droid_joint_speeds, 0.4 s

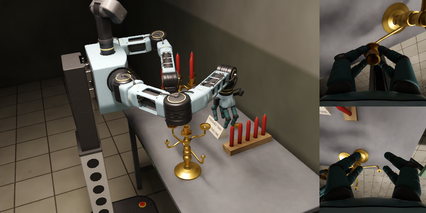R joints 93 68 -89 104 92 -93 118, 464 -323 1060, 0 0 -100, 15 -99 0, 50, tips 19 -33 131, 19 33 131, -19 33 131, -19 -33 131. L joints 96 -5 -105 100 93 -74 168, 299 -108 975, 0 1 -100, -44 -90 -1, 21, tips 18 18 131, 19 -19 131, -19 -19 131, -19 19 131. Torso joints 771. Base. Camera -106 -1393 1828, 23 84 -50, 95 -30 -7

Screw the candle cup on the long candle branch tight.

[0.00, 0.00, 0.00, 0.00, 0.00, 0.00, 0.00, 0.55, 0.000, 0.000, 0.000, 0.000, 0.000, 0.000, 0.000, 0.000, 0.000, 0.000, 0.000, 0.000, 0.00, 0.00, 0.01, -0.01, 0.00, -0.01, -0.09, 0.90, 0.000, -0.013, 0.000, 0.000, 0.011, 0.000, 0.000, 0.015, 0.001, 0.000, -0.014, 0.000, 0.000, 0.000, 0.000, 0.000]
